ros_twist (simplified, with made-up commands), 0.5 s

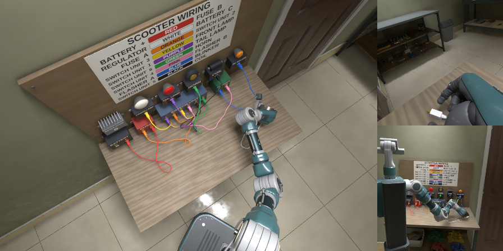R 149 -789 42, 10 -71 -69, -99 -12 -2, 20, tips 15 22 124, 15 71 125, 7 43 74, -10 40 66, -22 39 60. Base. Camera 264 -163 1127, 17 -29 -94, -87 -49 0

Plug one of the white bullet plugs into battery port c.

twist: {linear: {x: -0.013, y: -0.009, z: -0.047}, angular: {x: 0.01, y: 0.00, z: 0.01}}
gripper: {position: 0.011}
thumb: {thumb_x: 0.001, thumb_y: 0.010, thumb_z: -0.001}
index: {index_x: 0.001, index_y: -0.010, index_z: -0.002}
middle: {middle_x: -0.001, middle_y: 0.000, middle_z: -0.003}
ring: {ring_x: 0.000, ring_y: 0.000, ring_z: -0.002}
little: {little_x: 0.000, little_y: 0.000, little_z: 0.000}
cmd_vel: {linear: {x: 0.000, y: 0.000}, angular: {z: 0.000}}
